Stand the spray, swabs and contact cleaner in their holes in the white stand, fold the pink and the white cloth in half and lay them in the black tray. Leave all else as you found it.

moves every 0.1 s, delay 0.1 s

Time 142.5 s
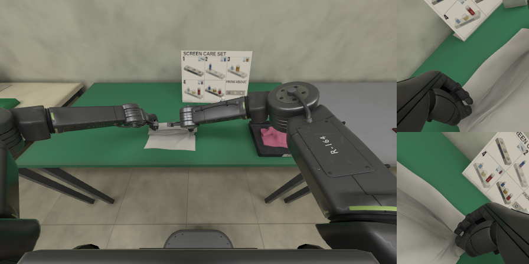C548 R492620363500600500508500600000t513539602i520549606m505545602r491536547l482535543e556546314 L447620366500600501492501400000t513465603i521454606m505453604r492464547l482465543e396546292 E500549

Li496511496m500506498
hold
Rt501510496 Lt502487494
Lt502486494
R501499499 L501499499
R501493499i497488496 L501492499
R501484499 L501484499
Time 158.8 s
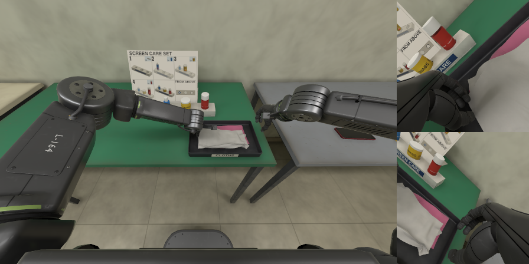C548 R561588341500600503500497600034t513516605i520563605m505563605r492534556l482533550e622537270 L500624362500600497501497400014t513474604i520447605m505448605r492466555l482467550e438543313 E500549

L501505500e495516500
L499505500
hold
hold
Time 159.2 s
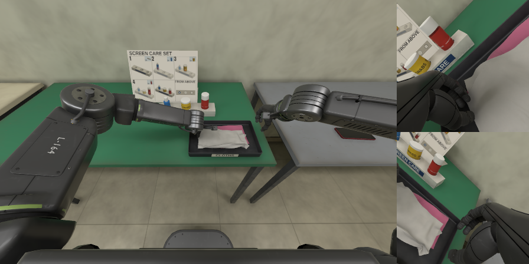C548 R561588341500600503500497600034t513516605i520563605m505563605r492534556l482533550e622537270 L501625362501600497500497400014t513474604i520447605m505448605r492466555l482467550e437547313 E500549

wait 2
L499500498
L499501498
L499502499
L499503499
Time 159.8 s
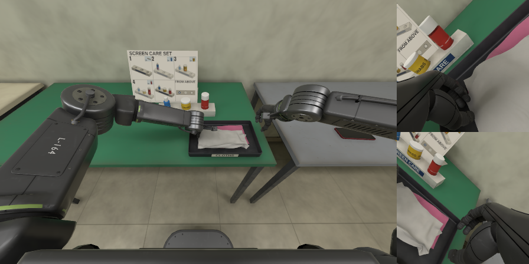C548 R561588341500600503500497600034t513516605i520563605m505563605r492534556l482533550e622537270 L501626362501600497500497400014t513474604i520447605m505448605r492466555l482467550e437548313 E500549

hold
L499502499
L499501499
hold
hold
Li501500501
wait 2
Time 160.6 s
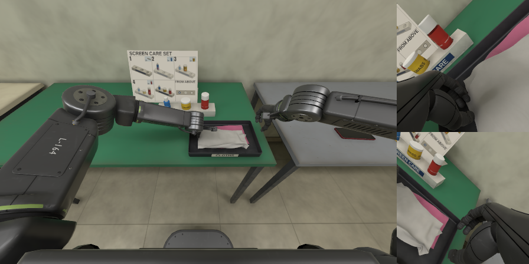C548 R561588341500600503500497600034t513516605i520563605m505563605r492534556l482533550e622537271 L501626362501600497500497400014t513474604i520448605m505448605r492466555l482467550e437548313 E500549

hold
L500501499
L501501502i500499500
L502500505
L502500508
L502500510i500497501
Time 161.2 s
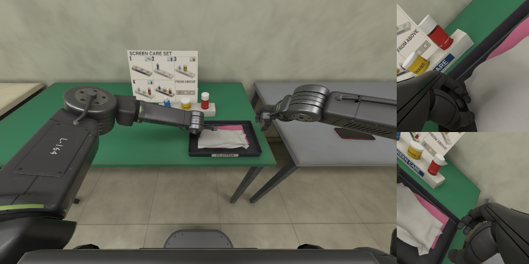C548 R561588341500600503500497600034t513516605i520563605m505563605r492534556l482533550e622537271 L502626363501600497500497400014t513475605i520449605m505448605r492466555l482467550e438548313 E500549

L502500510t500499500
L502500510i501496501
L502501509i501495501
L502501508
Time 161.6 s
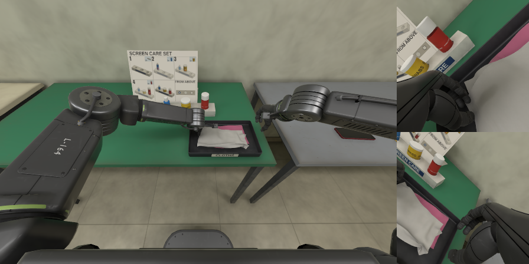C548 R561588341500600503500497600034t513516605i520563605m505563605r492534556l482533550e622537271 L502626367501600497500497400013t513474605i520449605m505448605r492466555l482467550e440549314 E500549

L502500506i501494501
hold
hold
Lt501499499i501495501
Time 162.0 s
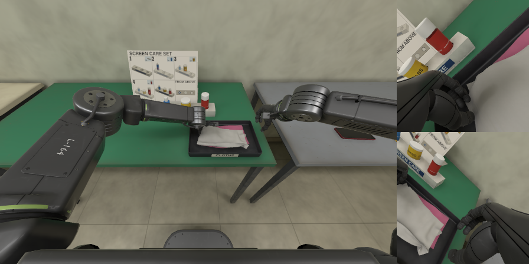C548 R561588341500600503500497600034t513516605i520563605m505563605r492534556l482533550e622537271 L503626369501600497500497400014t512474605i520448605m505448605r492466555l482467550e441550314 E500549

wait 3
L498497499501499501500i500497500
L498492498t500495499i499502499m500502499r500500499l500500499
L498484497t501489497i499506498m500505498r500500497l501500498
L498479496t501485495i499509498m500507497
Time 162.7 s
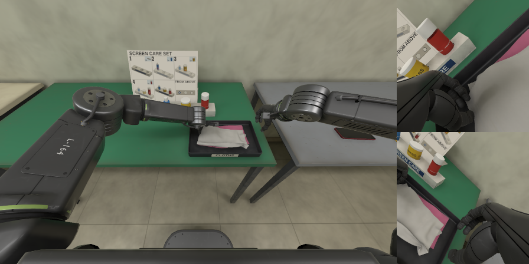C548 R561588341500600503500497600034t513516605i520563605m505563605r492534556l482533550e622537270 L503626368500600498500498400013t513473604i520446605m505448605r492466555l482467550e441549314 E500549

L498482497t501489496l501500498
Lt499510503i501496502m500495502r500500502l500500501
Lr500500502
hold
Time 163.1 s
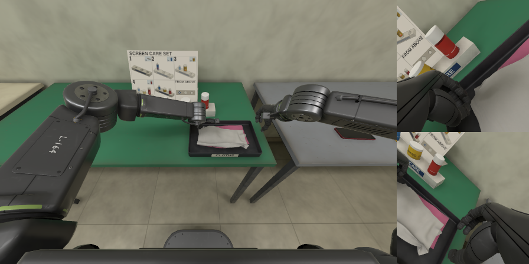C548 R561588341500600503500497600034t513516605i520563605m505563605r492534556l482533550e622537271 L503620368500600498501498400000t514463601i519452604m505453603r492466553l483467548e440546313 E500549

L499499499r500500501
hold
L499495498t500506500i500495500m500495500
L498488497t500511500i500489500m500489500
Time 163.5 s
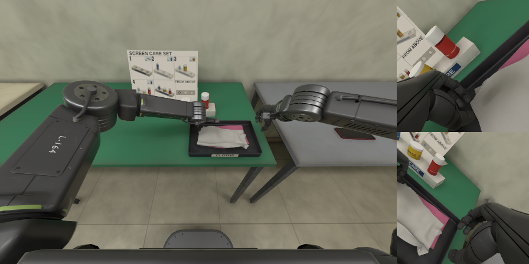C548 R561588341500600503500497600034t513516605i520563605m505563605r492534556l482533550e622537270 L503620368500600498501498400014t513474604i520448605m505447605r492466555l482467550e440546313 E500549

L497478495t500512500i500488500m500488500
L494468491
L490460486
L486456480500501500500
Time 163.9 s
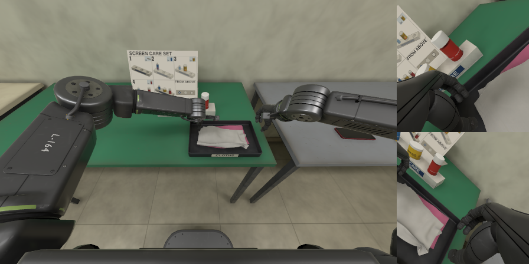C548 R561588341500600503500497600034t513516605i520563605m505563605r492534556l482533550e622537270 L502614367500600498501498400037t513485604i520436606m505436605r492466555l482467550e438542313 E500549

L481454475501501500500
L478455472
L477457471
L478462473500500500500
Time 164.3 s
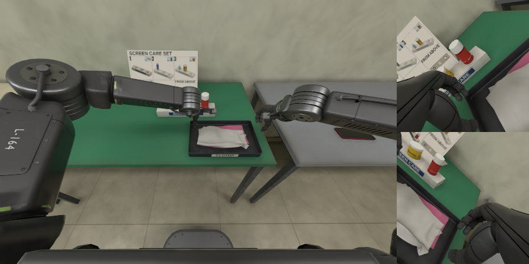C548 R561588341500600503500497600034t513516605i520563605m505563605r492534556l482533550e622537270 L497600360500600499500499400040t513487604i520435605m505434605r492466555l482467550e429532309 E500549

L482468477
L487475482500500500500
L491484488
L495491494
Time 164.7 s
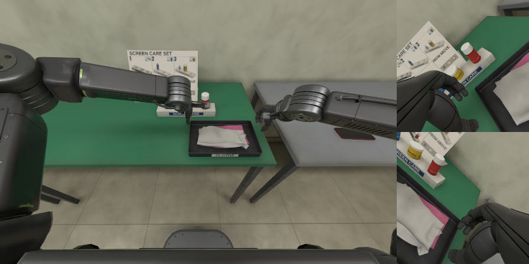C548 R561588341500600503500497600034t513516605i520563605m505563605r492534556l482533550e622537271 L491588352500600500500500400040t513487604i520435605m505434605r492466555l482467550e420525305 E500549

hold
hold
L499499499
hold
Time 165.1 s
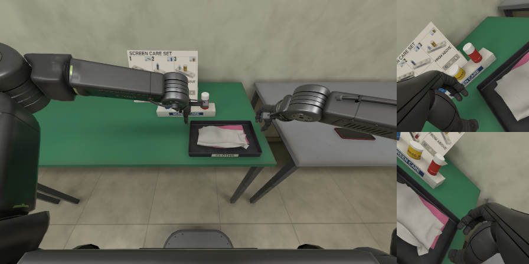C548 R561588341500600503500497600034t513516605i520563605m505563605r492534556l482533550e622537271 L490586351500600500500500400040t513487604i520435605m505434605r492466555l482467550e419524303 E500549

hold
hold
hold
hold
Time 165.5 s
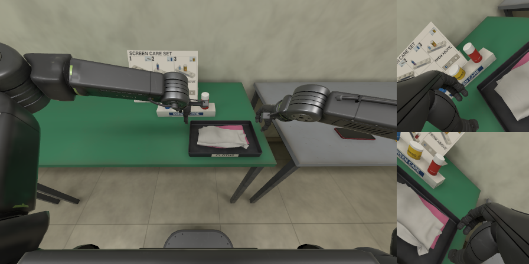C548 R561588341500600503500497600034t513516605i520563605m505563605r492534556l482533550e622537271 L490586350500600500500500400040t513487604i520435605m505434605r492466555l482467550e419524303 E500549

hold
hold
hold
hold
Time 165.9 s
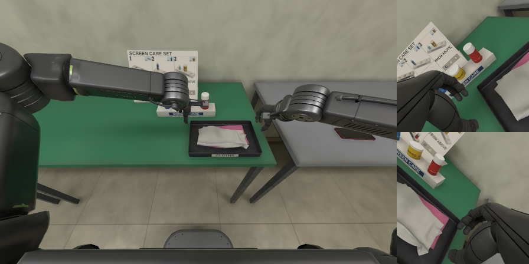C548 R561588341500600503500497600034t513516605i520563605m505563605r492534556l482533550e622537271 L490586350500600500500500400040t513487604i520435605m505434605r492466555l482467550e419524303 E500549

done
